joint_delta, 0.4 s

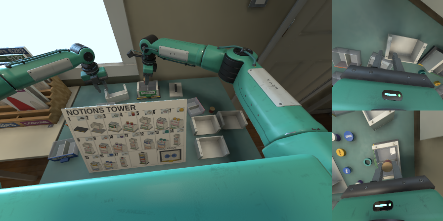R joints 86 8 -91 64 -87 77 -35, 698 48 108, 1 20 -98, 100 0 1, 27. L joints 88 45 -95 84 89 -83 -124, 666 297 94, -1 0 -100, 28 -96 0, 30. Torso joints 557. Base. Head -6 54. Camera 129 -6 588, 58 -6 -81, -11 -99 0

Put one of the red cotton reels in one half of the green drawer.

R492478499480497491501497 B500500500 E500500
